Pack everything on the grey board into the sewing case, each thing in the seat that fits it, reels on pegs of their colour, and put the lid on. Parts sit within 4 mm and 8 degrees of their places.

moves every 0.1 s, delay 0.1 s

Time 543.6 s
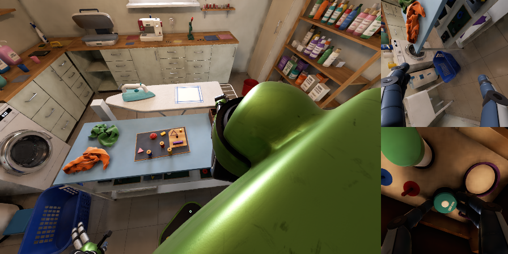C552 R574703442500600501419501441043t500469646i512530647m488530647e544628347 L400675243441569542556572459126t500575645i512426647m488426647e489647177 E452552

R500498499m500502500
hold
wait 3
R499486498
R496473496t500504500i500496500m500495500
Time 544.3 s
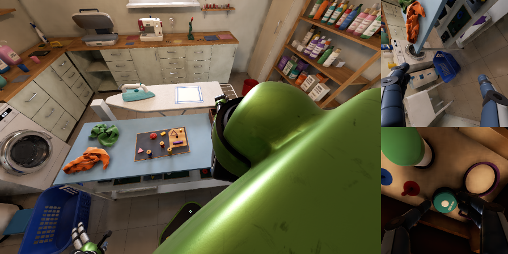C552 R574703442500600501419501441050t500466646i512533647m488533647e544628347 L400675243441569542556572459126t500575645i512426647m488426647e489647177 E452552

R487457490501499499500t500504499i500498499m500497499
R476448483t500503500i500497500m500496500
R462448474501497498500t500503499i500498499m500497499
R451454467501497498500t500506499i500496500m500495499
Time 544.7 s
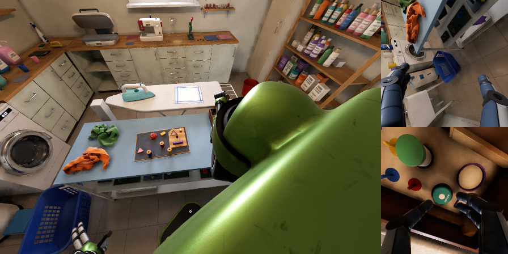C552 R571693440501600502420502441044t500469645i512530646m488530647e542633343 L400675243441569542556572459126t500575645i512426647m488426647e489647177 E452552

R442465462501496498500t500502500i500499500m500499500
R437475459501496498500t500499501
R434483457502496497500
R433490456502496497500
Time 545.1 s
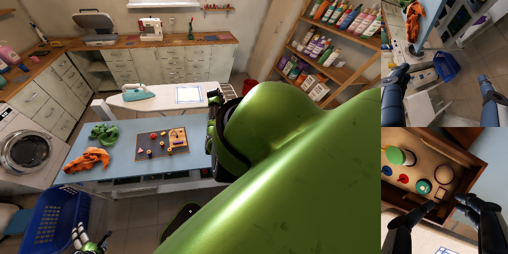C552 R556681431503600504422505438039t500472645i512528646m488528646e535641332 L400676243441569542556572459126t500575645i512426647m488426647e489647177 E452552

R433494455502496497500
R432497455502496497500
R432498455502496497500
R432499455502496497500
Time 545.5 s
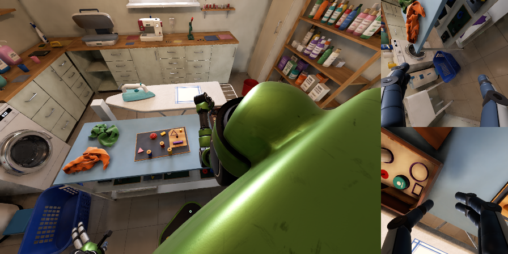C552 R536678418506600507425509435041t500470646i512529646m488528647e528648320 L400676243441569542556572459126t500575645i512426647m488426647e489647177 E452552

R433499456502496498500
R433499456502496498500
R434499456502496498500
R433500456502496497500
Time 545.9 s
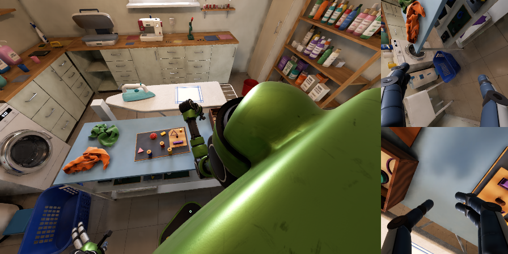C552 R515678405509599510428514432041t500470646i512529646m488528647e523651309 L400676243441569542556572459126t500575645i512426647m488426647e490647178 E452552

R433500456502496497500
R433500456502496498500
R433499456502496498500
R434499456502496498500
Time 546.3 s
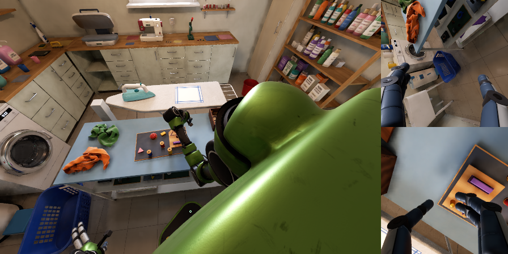C552 R495678392512598513431518430041t500470646i512529646m488528647e520652303 L400676243441569542556572459126t500575645i512426647m488426647e490647178 E452552

R434499456502496498500
R434500456502496498500
R433500456502496498500
R433501456502496498500
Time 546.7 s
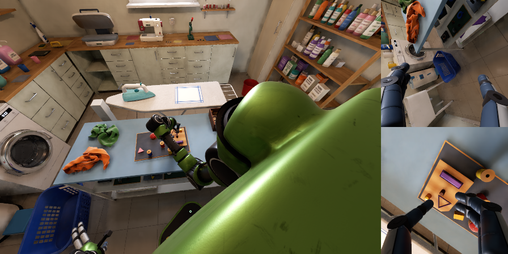C552 R472678378514598517435522427041t500470646i512529646m488528647e513652300 L400676243441569542556572459126t500575645i512426647m488426647e490647178 E452552

R433501457503496498500
R434503457503496498500
R436504458503496498500
R440506460502496498500
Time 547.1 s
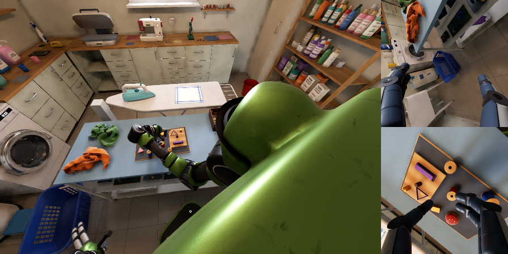C552 R454679367516597520439526425041t500470646i512529646m488528647e506650299 L400676243441569542556572459126t500575645i512426647m488426647e490647178 E452552

R448510465502496498500
R457513471
R471516481
R484517489
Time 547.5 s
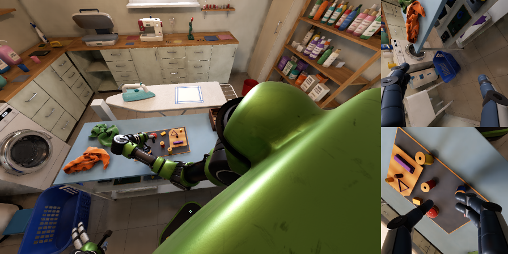C552 R437682356518596523442529424041t500470646i512529646m488528647e496647298 L400676243441569542556572459126t500575645i512426647m488426647e490647178 E452552

R494514495
hold
R500504499
R501502500
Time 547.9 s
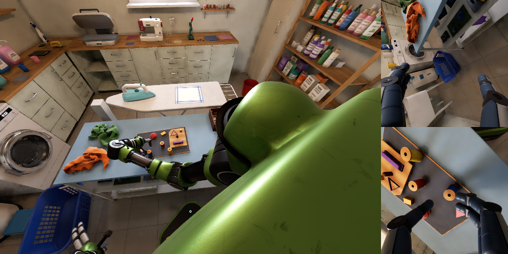C552 R433686353518596523443529424041t500470646i512529646m488528647e494646297 L400676243441569542556572459126t500575645i512426647m488426647e490647178 E452552

hold
R501500500
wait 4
R502500500
hold
hold
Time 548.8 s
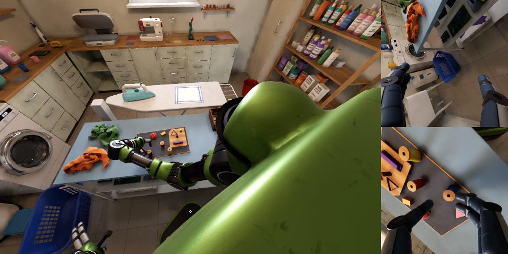C552 R433687353517596523443529423041t500470646i512529646m488528647e494646297 L400676243441569542556572459126t500575645i512426647m488426647e490647178 E452552

hold
hold
R501507501
R502514501
R502521501
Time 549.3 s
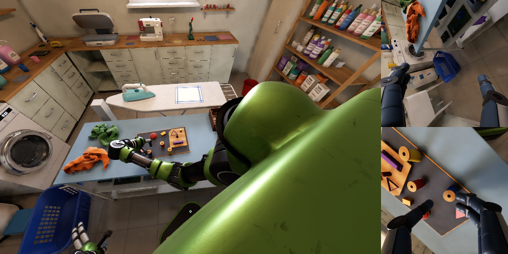C552 R433688354517596523443529423041t500470646i512529646m488528647e494646297 L400676243441569542556572459126t500575645i512426647m488426647e490647178 E452552

R502524500t500505500i500497501m500496500
R501524500t500513500i500489501m500488500
R501522499500499500500i500488500m500488500
R501515499t500503499i500498499m500498499
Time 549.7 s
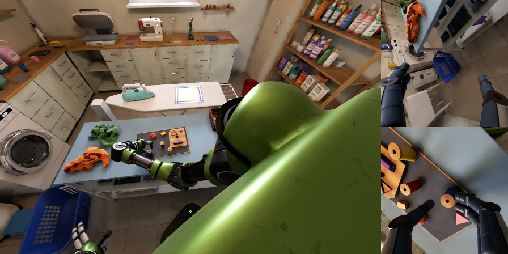C552 R433694354518596523443529423034t500474646i512526647m488525647e495646297 L400676243441569542556572459126t500575645i512426647m488426647e490647178 E452552

Rt500505498i500496499m500496499
Rt500507497i500497499
Rt500506498m500496499
hold
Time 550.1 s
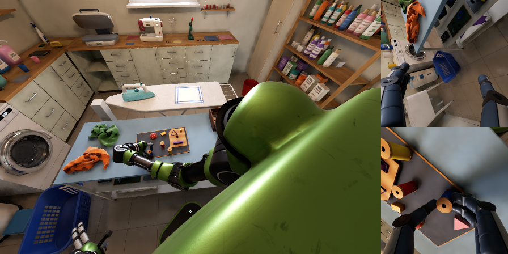C552 R433698354517596524443529423024t500480645i512521647m488520646e495646297 L400676243441569542556572459126t500575645i512426647m488426647e490647178 E452552

Ri500497499m500496499
hold
hold
R502488501
R505475502
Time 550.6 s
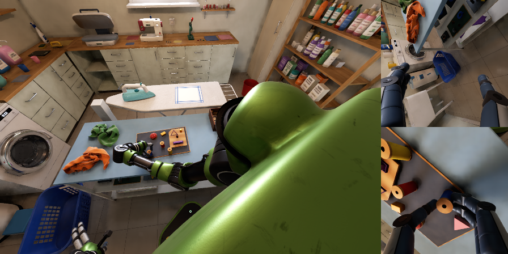C552 R433698354517596523443529423023t500480645i512521646m488520646e495646297 L400676243441569542556572459126t500575645i512426647m488426647e490647178 E452552

R513458507
R524448513
R538448520
R550454526
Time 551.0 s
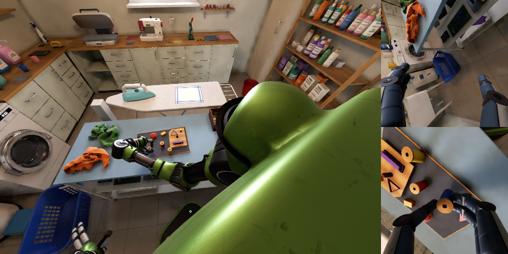C552 R437686356517596523443529423023t500480645i512521646m488520646e497647297 L400676243441569542556572459126t500575645i512426647m488426647e490647178 E452552

R560465531
R565474534500500500500
R568482536
R569489536
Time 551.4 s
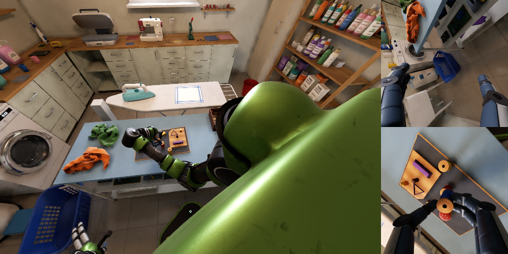C552 R454675365516596523443528423023t500480645i512521646m488520646e506650297 L400676243441569542556572459126t500575645i512426647m488426647e490647178 E452552

R569493536
R569497536500499500500
R569498536
R570499537
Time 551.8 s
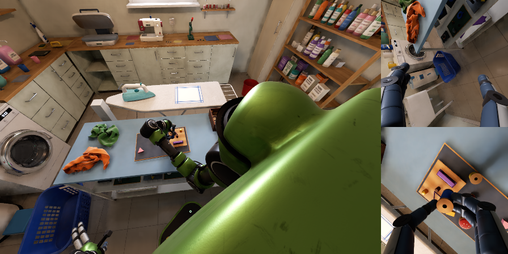C552 R475673377516596522444528422023t500480645i512521646m488520646e516653297 L400676243441569542556572459126t500575645i512426647m488426647e490647178 E452552

R570499537
R570499536
R569499536
R569499536501499500500
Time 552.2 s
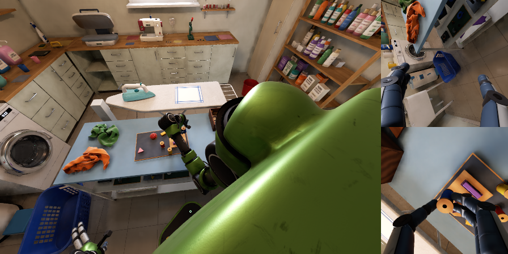C552 R496673388516596522444527422023t500480645i512521646m488520646e523654295 L400676243441569542556572459126t500575645i512426647m488426647e490647178 E452552

R570499536
R570499536
R570499536
R569499537
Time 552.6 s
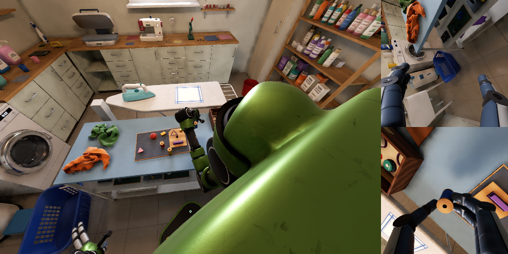C552 R516673399515596522444527421023t500480645i512521646m488520646e526654297 L400676243441569542556572459126t500575645i512426647m488426647e490647178 E452552

R569499537
R569499537500499500500
R570499536
R570499537
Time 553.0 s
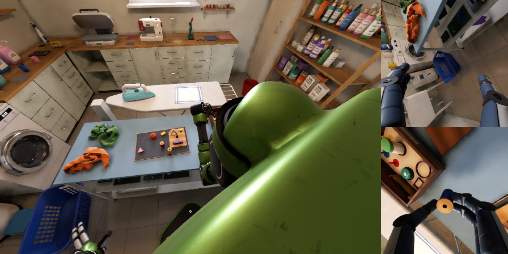C552 R537674410515596522445527421023t500480645i512521646m488520646e529653302 L400676243441569542556572459126t500575645i512426647m488426647e490647178 E452552

R570499536
R569499536
R569498536
R569498537t500503499m500495498
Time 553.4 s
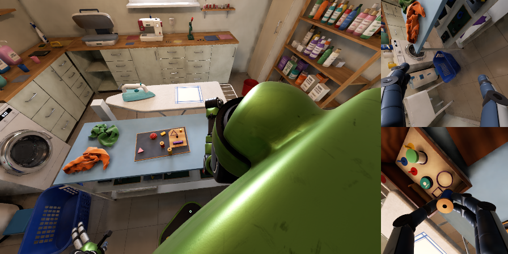C552 R558674422515597522445526421023t500480645i512521646m488520646e534651312 L400675243441569542556572459126t500575645i512426647m488426647e489647178 E452552

R569499537500499500500
R569501536
R568504536
R567507535
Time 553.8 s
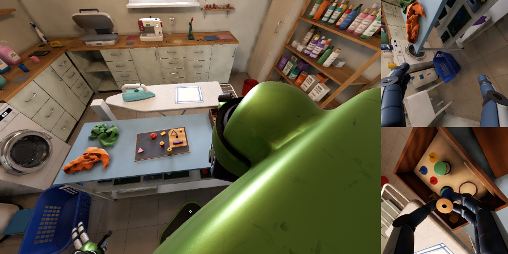C552 R579674433514597521446526420023t500480645i512521646m488520646e541645324 L400675243441569542556572459126t500575645i512426647m488426647e489647177 E452552

R564512534
R559517531
R548524525
R535528518
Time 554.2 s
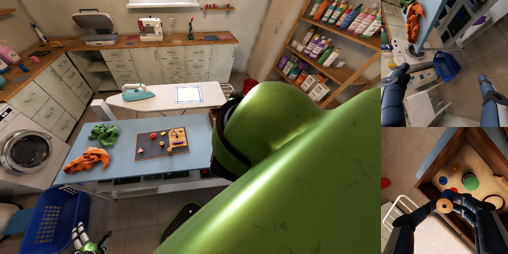C552 R598678443514597521446525420023t500480645i512521646m488520646e550637335 L400675243441569542556572459126t500575645i512426647m488426647e489647177 E452552

R520527510
R509523504
R503515501
R500510499
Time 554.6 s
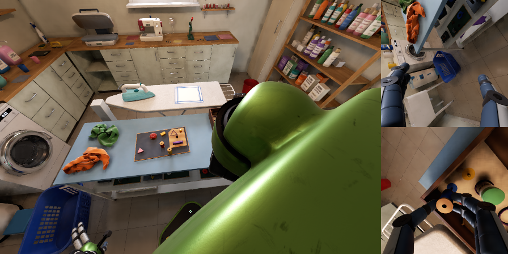C552 R605686447514597521446526420023t500480645i512521646m488520646e555631341 L399675243441569542556572459126t500575645i512426647m488426647e489647177 E452552

hold
R500502499
R500500499500499500500
hold
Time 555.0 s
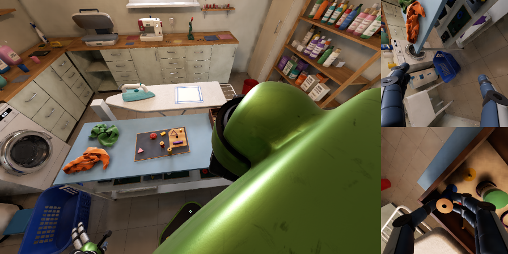C552 R605689447514597522446526420023t500480645i512521646m488520646e555631341 L400675243441569542556572459126t500575645i512426647m488426647e489647177 E452552

hold
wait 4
R499498498
hold
hold
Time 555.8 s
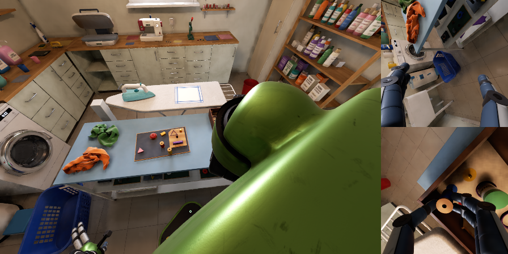C552 R605688447514597522446526420023t500480645i512521646m488520646e555631341 L400675243441569542556572459126t500575645i512426647m488426647e489647177 E452552

R499499499
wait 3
R500499498501500502500
R499500498502500505500
R499503498502500506500
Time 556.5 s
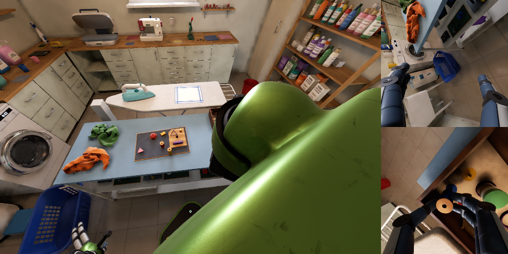C552 R605688447514597522446526420023t500480645i512521646m488520646e555631341 L400675243441569542556572459126t500575645i512426647m488426647e489647177 E452552

R499507498
R500513498501500503500
R500517499
R500520499
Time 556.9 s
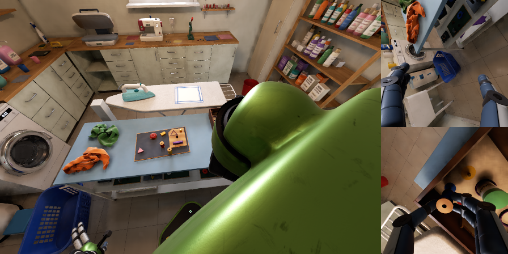C552 R604691447509597523445524420023t500480645i512520646m488519646e557631341 L400675243441569542556572459126t500575645i512426647m488426647e489647178 E452552

R500520499
R500516499
R500510499
hold
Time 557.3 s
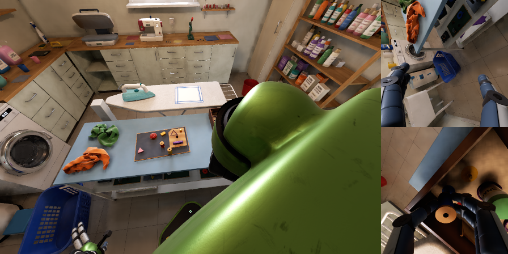C552 R604696447508597523445524420022t500480645i512520646m488519645e557630342 L400676243441569542556572459126t500575645i512426647m488426647e489647178 E452552

hold
hold
hold
R500491499
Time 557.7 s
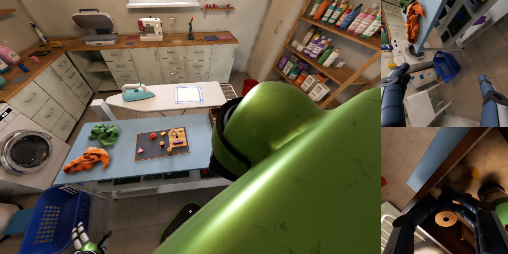C552 R604698447508597523445524420022t500480645i512520646m488519645e557630342 L400675243441569542556572459126t500575645i512426647m488426647e489647178 E452552

R500483499
R499475499
R497472498
R487469496499500501500
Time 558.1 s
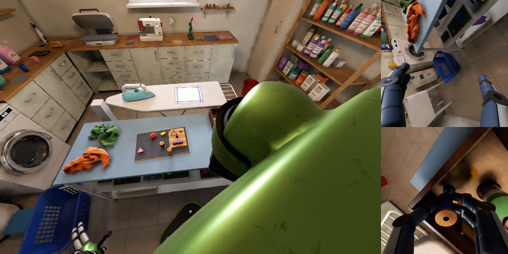C552 R604693447508597524445524420022t500480645i512520646m488519645e557631341 L400675243441569542556572459126t500575645i512426647m488426647e489647177 E452552

R475469493498500501500
R461473490497500502500
R451479488496500503500
R445485487496500503500
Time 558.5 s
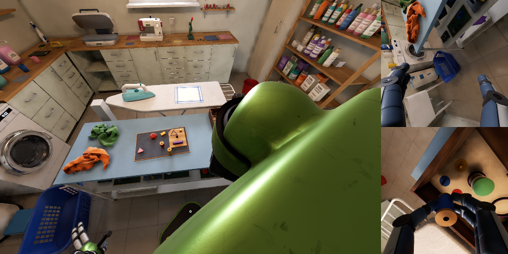C552 R597685446507597522445522420022t500480645i512520646m488519645e553634339 L399675243441569542556572459126t500575645i512426647m488426647e489647177 E452552

R442489487496500503500
R441492486496500504500
R441494486495500504500
R441496486495500504500
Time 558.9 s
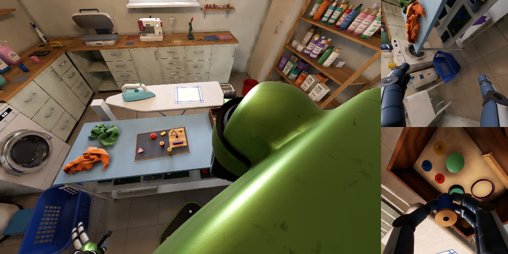C552 R580682442504598518444517419022t500480645i512520646m488519645e546638335 L400675243441569542556572459126t500575645i512426647m488426647e489647177 E452552

R441498486495500504500
R440498486495500504500
R440499486495500503500
R440499486495500503500
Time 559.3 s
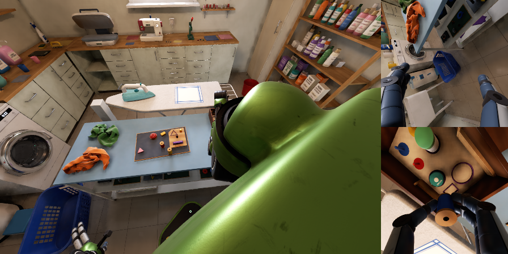C552 R562681438500599513443511418022t500480645i512520646m488519645e540641332 L400675243441569542556572459126t500575645i512426647m488426647e489647177 E452552

R440498487496500504500
R441500486496500504500
R441502486496500504500
R442509486495500504500
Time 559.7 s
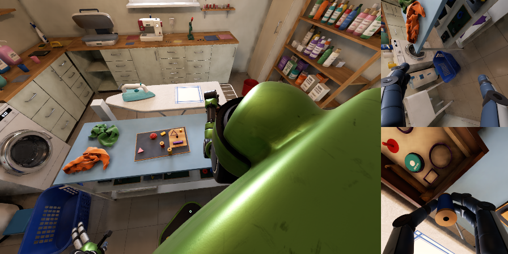C552 R543681434497600509443505418022t500480645i512520646m488519645e534642330 L400675243441569542556572459126t500575645i512426647m488426647e489647177 E452552

R445516487496500503500i500497499m500498500
R453528489496500503500
R463538491
R476543493498500502500
